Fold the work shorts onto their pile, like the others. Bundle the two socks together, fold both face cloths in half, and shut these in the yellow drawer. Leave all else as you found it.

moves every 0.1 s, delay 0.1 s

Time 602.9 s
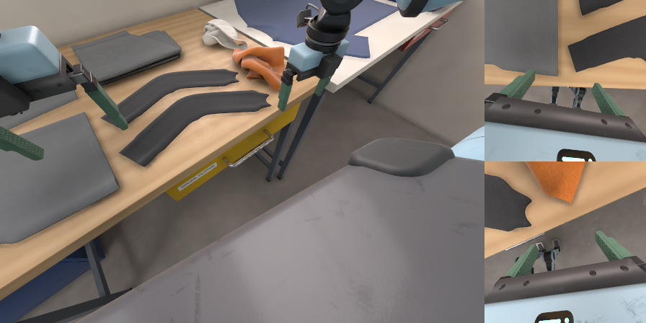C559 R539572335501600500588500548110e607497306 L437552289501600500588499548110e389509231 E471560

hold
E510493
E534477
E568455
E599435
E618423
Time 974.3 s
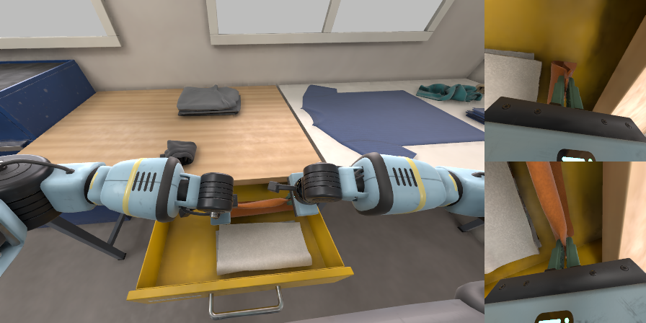C545 R541621318497592538491462592006e617559282 L485623313496592538491462592006e413556285 E494546

R502510486505500501500e504504495 L501509486505500500500
R502508486505500501500e504504495 L501509486505500501500
R501507486504500500500 L501508486504500501500
R501507487503500500500 L501507487503500501500
R501505490503500500500 L501505491503500500500
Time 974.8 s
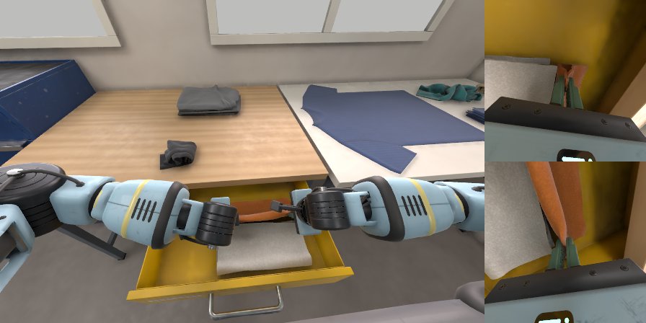C545 R541626311496589545491455589006e619563279 L486627306495589545492455589006e414560284 E494546

R501503493 L501503493502500500500
R501502496501500500500
hold
R500500500
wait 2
R500498499500500500504 L500499498499500500505
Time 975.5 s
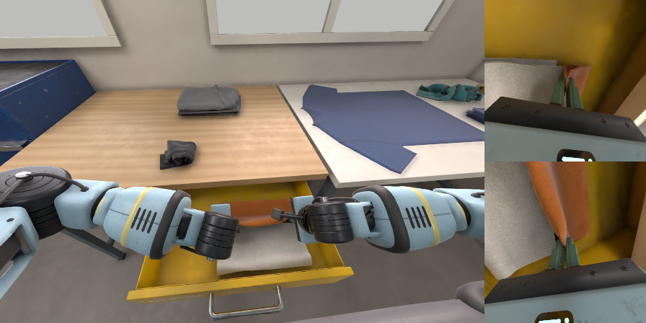C545 R542626309496589546491454588006e619564278 L486628304495588547492453588006e414561284 E494546

R501497497499500500515 L500498496498500500515
R501497496498500500500 L500497495
R501497496498500500511 L500498495498500500511
R500497496498500500500 L500498495
R500498496498500500500 L500498496498499500500
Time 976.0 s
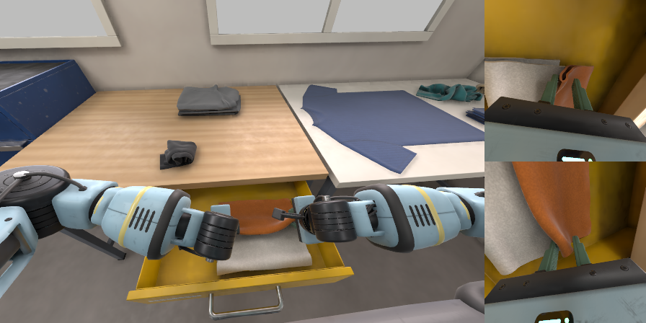C545 R542625307496590544491456589032e620563278 L486627302496590544491456589032e414560284 E494546

L501498498
hold
L500500500
hold
R500499499499500500503 L500500499499500499504
R500497496497499500500 L500497496497500499500
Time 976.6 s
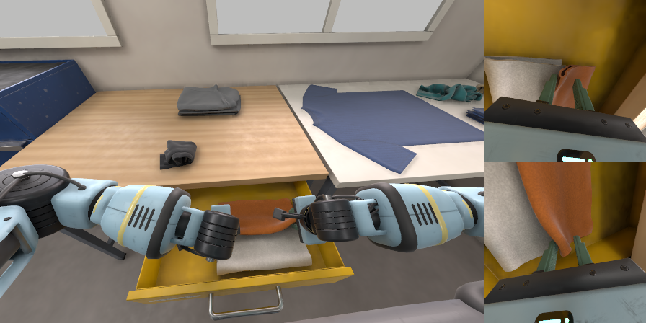C545 R542625306496590542491457590032e620562278 L486627301495590542491457590032e414560284 E494546

R500494493495499499510 L500494493495501499508
R500490492491500499500 L501490492491501499500
R500486493488500499500 L501486493488500499500
R500481496488500499500 L500480496488500499500e496485501
R499476499489500498504 L499476499489500499504e495482501
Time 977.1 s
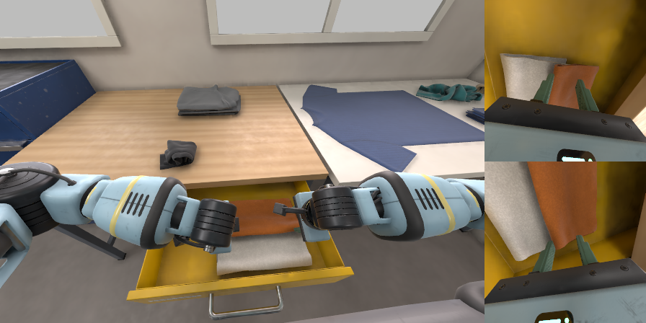C545 R542620303497595531490469595042e620559279 L486622298497595530491469595043e412558284 E494546

R498474502489500498500 L498474501489500499500
R498475503490500499500 L497474502490501499503
R499476504492500500500 L496475504492504499500
R500477504495500499500 L495476505494507500503
R501478506496500499500 L492477507496508501500
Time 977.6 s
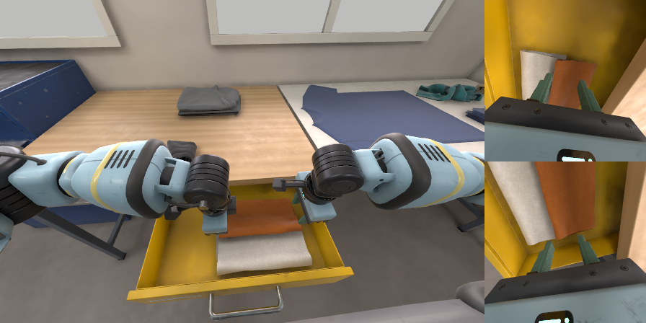C545 R541606304498599511489489599046e617550283 L485608298500599511495489599053e409548284 E494546

R501479508496500500500e497488503 L490478508496508500503
R502480509496501500500e497487503 L488478509496507500500
R501481509496501499500 L486479510496507500503
R502483509496500499500 L485481511496507500500
R502485509496500500500 L486483511496507500500
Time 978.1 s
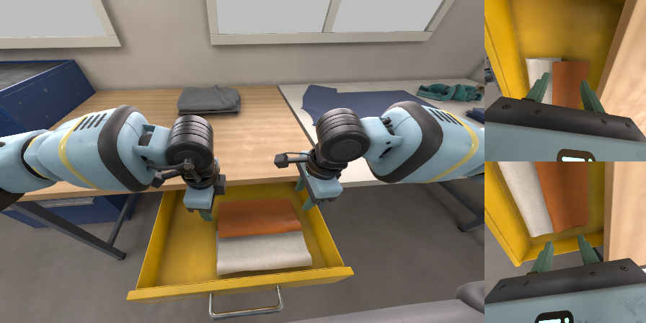C545 R542595308500600504490496599046e616544285 L479595303501600504509496600059e403542282 E494546

R501489507497500500500 L488487508497506501500
R501493505 L492491505498504501500
R501496503 L496496503
L499499501
R500500500
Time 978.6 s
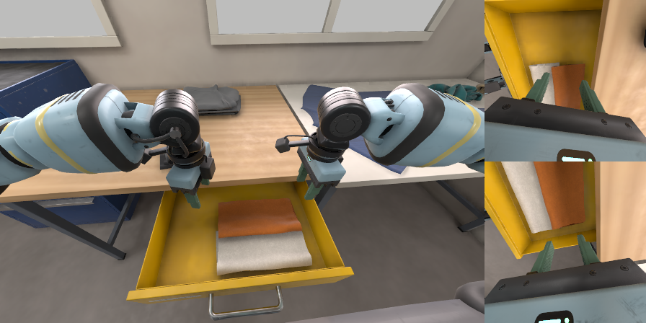C545 R543590311500600500490500599046e615543285 L474590306500600499517500599059e402540281 E494546

hold
hold
L497498504500503500504
L493496508500507500509
L489493513501510500500
L487491516501514500506
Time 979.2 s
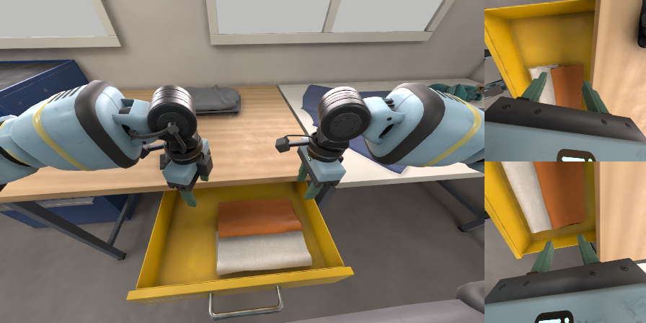C545 R543590311500600500490500599046e615543285 L471589310500600500525500597068e401540281 E494546

L485491519501517500500
L484491520501517501506
L484492521501517501500e497494498
L485493521501518500505e497494498
L485495522501518500500
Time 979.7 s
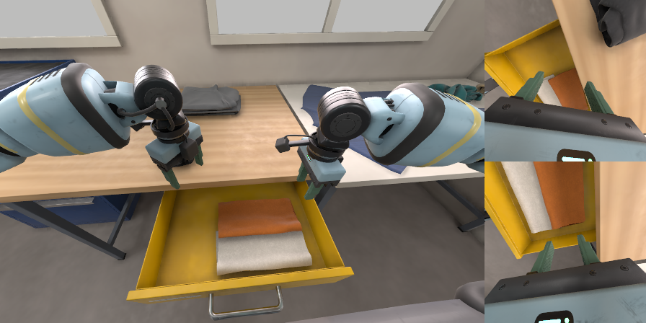C545 R543590311500600500490500599046e615543285 L464585319500600501552499585085e399538280 E494546

L486495522502518501506
R500500500 L487496522502518501500
L487498522501518501505
L487500521501518501500
L487500521501519501504
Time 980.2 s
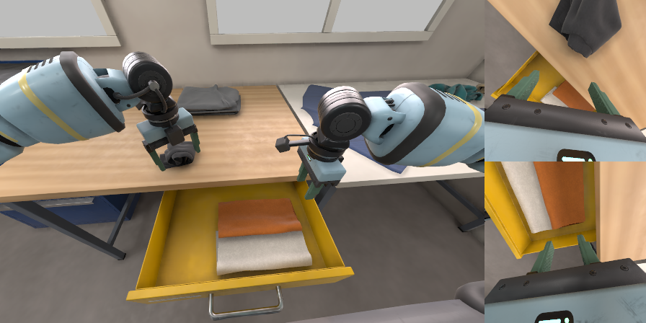C545 R543590311500600500490500599046e615543285 L455583332500600504580498560096e399537280 E494546

L487501522501518501500
L487501523500518501505
L488502522500518501500
R500500500499500500500 L489502522501518501503
L490503521501517501500
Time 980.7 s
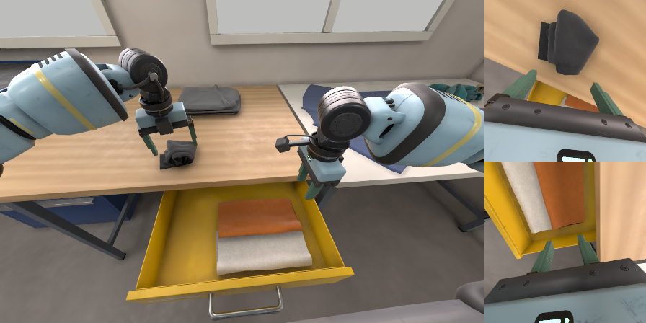C545 R543590311500600500490500599046e615543285 L449583343500600504595499532108e402537281 E494546

L491503519501515501500
L493503515501512501500
L495503510501508501500
L498502505
L500500502500501500500
